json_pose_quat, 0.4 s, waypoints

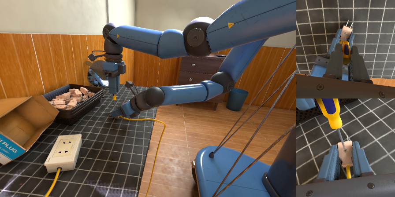R 664 -45 540, 78 -27 -57, -32 -95 1, 25. L 671 -47 649, 0 0 -100, -11 -99 0, 15. Camera 450 513 879, 12 -91 -40, -99 -16 7
{"right": {"position": [0.664, -0.045, 0.540], "rotation": [0.078, 0.875, -0.142, 0.456], "gripper": 0.025}, "left": {"position": [0.671, -0.047, 0.649], "rotation": [0.002, -0.998, 0.055, -0.001], "gripper": 0.015}}

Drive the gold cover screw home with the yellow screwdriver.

{"right": {"position": [0.665, -0.044, 0.539], "rotation": [0.078, 0.876, -0.142, 0.455], "gripper": 0.000}, "left": {"position": [0.670, -0.047, 0.654], "rotation": [0.001, -0.999, 0.042, -0.001], "gripper": 0.000}}
